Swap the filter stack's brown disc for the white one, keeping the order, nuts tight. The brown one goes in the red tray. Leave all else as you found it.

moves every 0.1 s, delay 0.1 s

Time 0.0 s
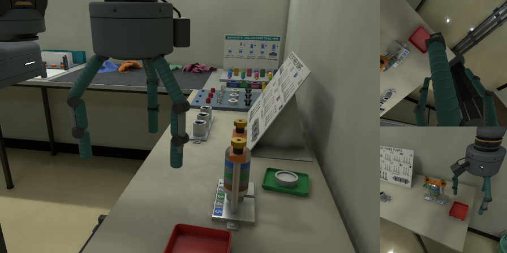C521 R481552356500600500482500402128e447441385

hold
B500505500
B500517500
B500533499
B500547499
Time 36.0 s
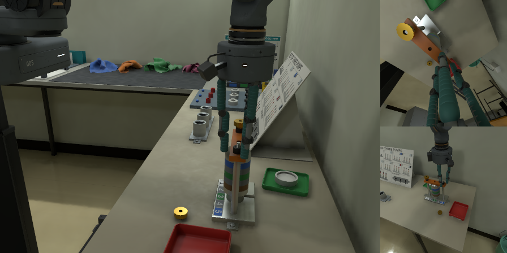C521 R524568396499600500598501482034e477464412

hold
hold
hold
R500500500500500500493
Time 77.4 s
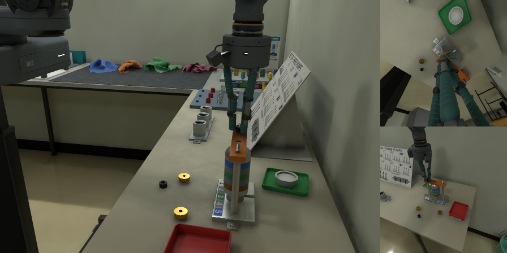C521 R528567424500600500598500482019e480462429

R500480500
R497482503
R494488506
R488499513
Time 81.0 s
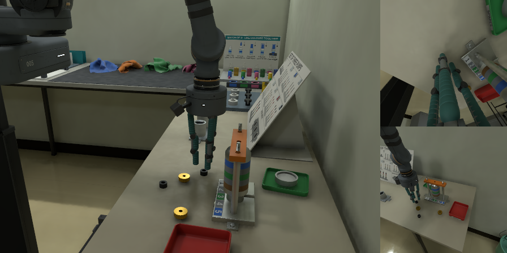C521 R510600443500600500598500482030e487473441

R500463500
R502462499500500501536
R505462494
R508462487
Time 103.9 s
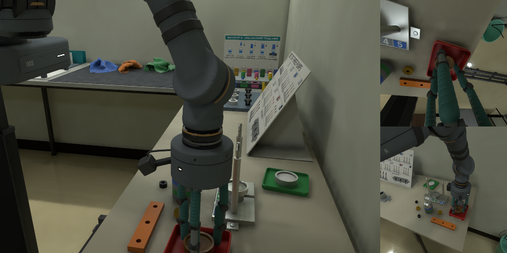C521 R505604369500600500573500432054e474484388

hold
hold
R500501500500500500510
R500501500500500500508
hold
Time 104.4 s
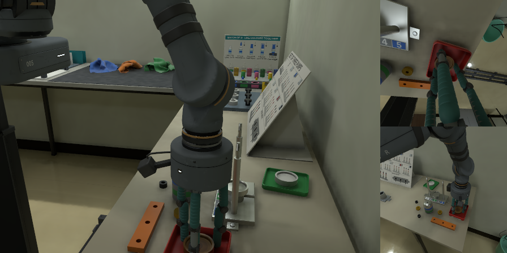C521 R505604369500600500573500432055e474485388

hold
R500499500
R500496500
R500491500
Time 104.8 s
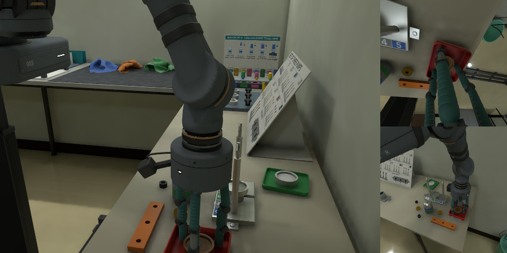C521 R505604369500600500573500432063e474485388

R500483500
R501476501500501500504
R507469502500503499500
R514465504500506499500
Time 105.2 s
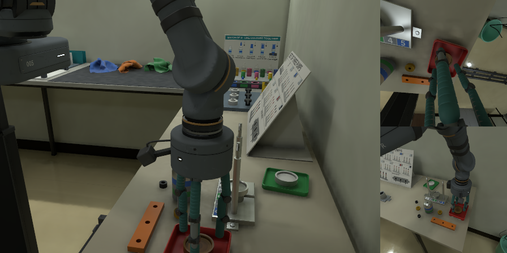C521 R505598369500600500573500432063e473479389

R524463507500510499500
R531464510500514499500
R537464512501517498500
R540465514501520498500
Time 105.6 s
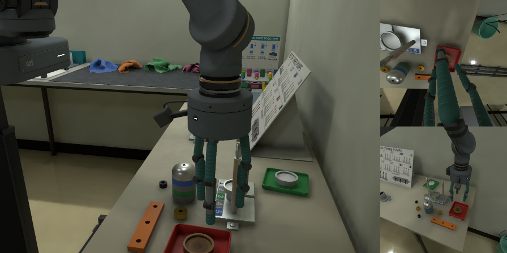C521 R514582372502600499563498422067e473472394

R540470516500520498500
R539476518500520498500
R537485520501521497500
R535493522501521497500
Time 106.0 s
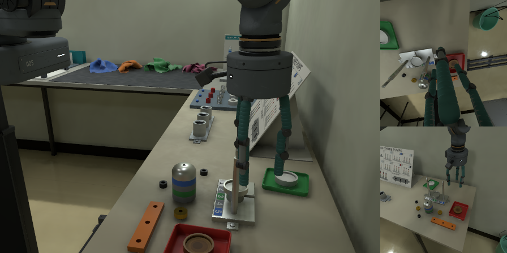C521 R531569379505600499537497407067e478473402

R532498524501520497500
R530500527501520497500
R527504529501520496500
R524508532502520496500
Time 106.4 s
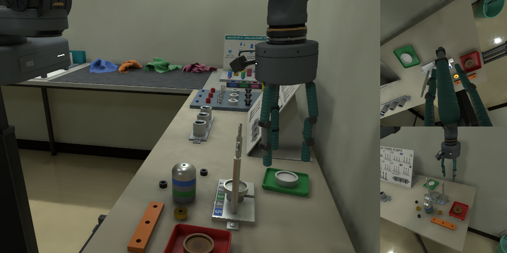C521 R543566387508600499510498401067e484481409

R521516534502520497500
R519523536502520497500
R517531538502520497500
R514535540503520496500
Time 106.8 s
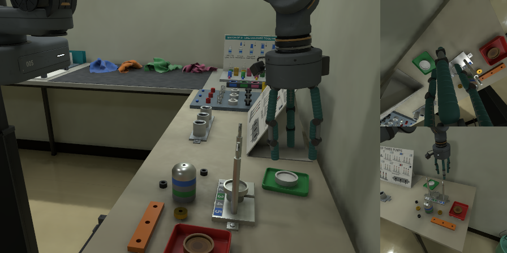C521 R554573404513599499477502403066e489486419

R512537541503519496500
R510536540503519497500
R508533536502517497500
R507528530502513497500
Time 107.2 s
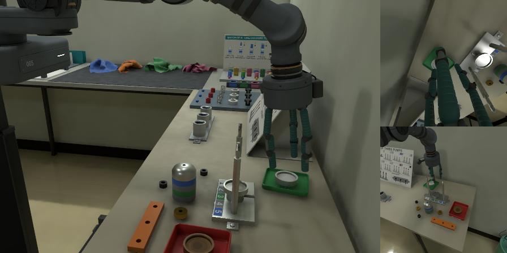C521 R559588421516599499450507414067e493494431

R505519520502509498500
R502511511501506499500
R501505505
hold
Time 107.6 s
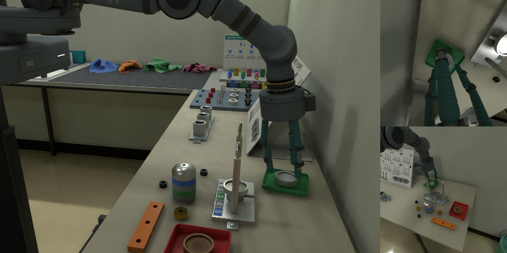C521 R561597430518598498437510423067e494501437

hold
hold
R501507500
R501513501500500499500
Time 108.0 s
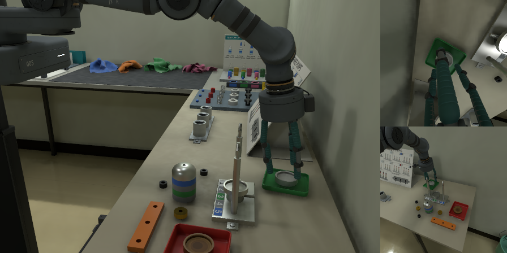C521 R561598431519598498437510423067e494501438

R501514501
R501510500
R500506500
hold
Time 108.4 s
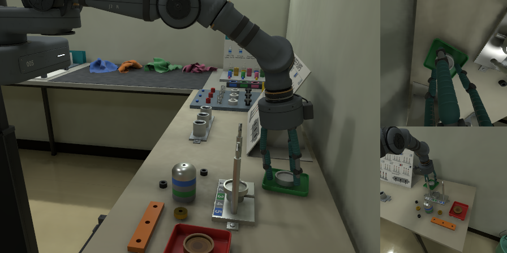C521 R562603431519598498437511423067e494506438

hold
R500500500500500500484
hold
hold
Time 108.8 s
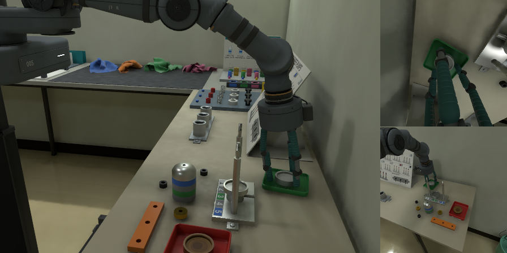C521 R562603431520598498437511423062e494506438

hold
hold
hold
R500500500500500500493
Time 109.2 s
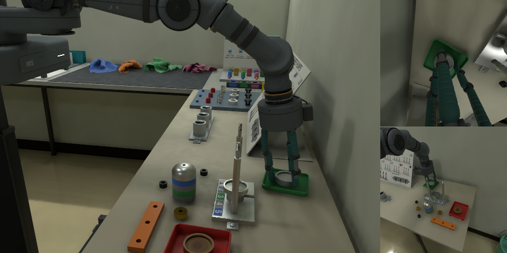C521 R562603431520598498437511423055e494506438

R500500500500500500504
hold
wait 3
R500494500
R500486499500501500500
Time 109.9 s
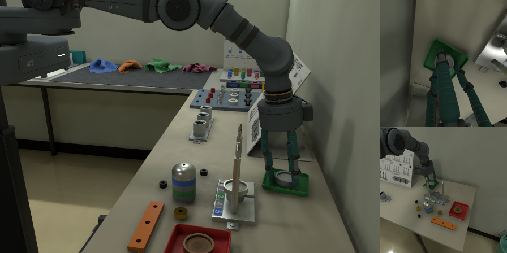C521 R562603431520598498437511423055e494506438

R498475496501505501500
R495469492502512502500
R489472483503527504500
R483481475503540505500
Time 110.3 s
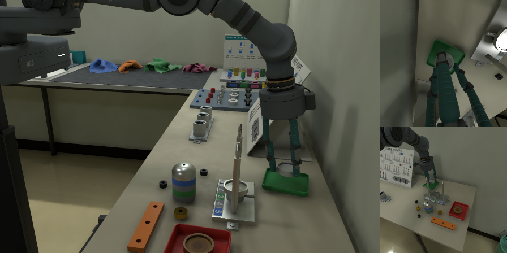C521 R561596430519598498433511426055e494497437

R480491471503547505500
R477498472502550505500
R474500476500551504500
R471500481499551504500
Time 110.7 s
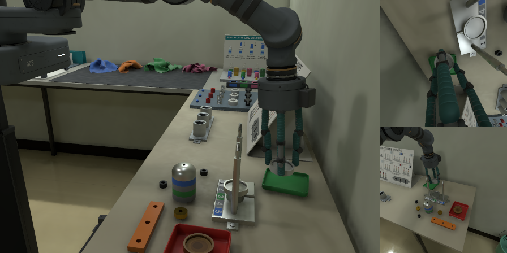C521 R553589418509599494401508487055e493493433

R469499487497550503500
R467500490496550502500
R464501494495550502500
R464502496494548502500
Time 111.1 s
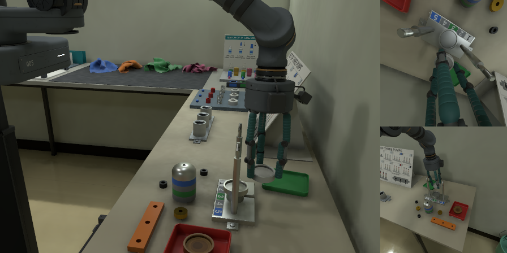C521 R540589411498599488419505558055e491489434

R471506499494538502500
R480509500495526501500
R490507501497513501500
R497502500499504500500
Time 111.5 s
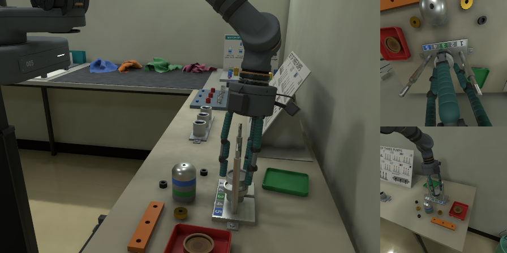C521 R527591410489598485462510592055e489487437

R500500500
hold
hold
R500502500
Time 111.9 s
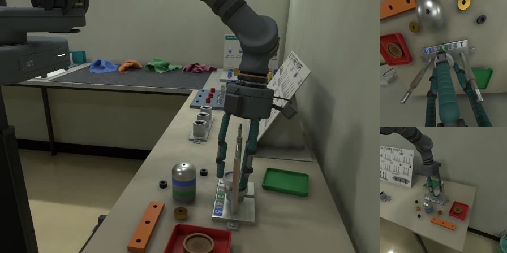C521 R526592410489598484466511593055e489487437

R500503500
R500504500
R500504500
R500504500
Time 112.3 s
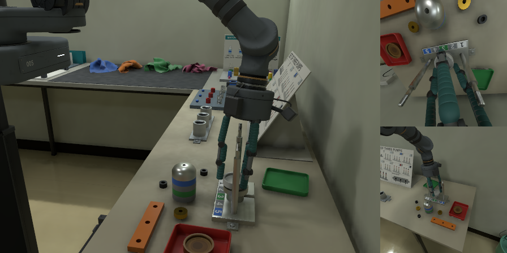C521 R526593410489598484466511593055e489488437

R500504500
hold
hold
R499502500500500501510
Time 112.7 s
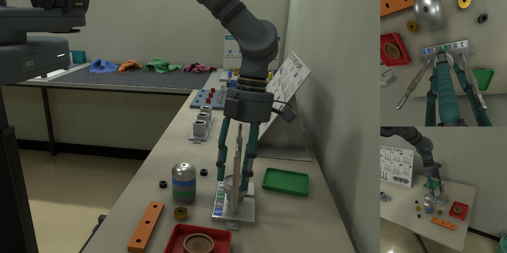C521 R527594410489598484466511593055e489489437

R499502500500500501509
hold
hold
R499500501
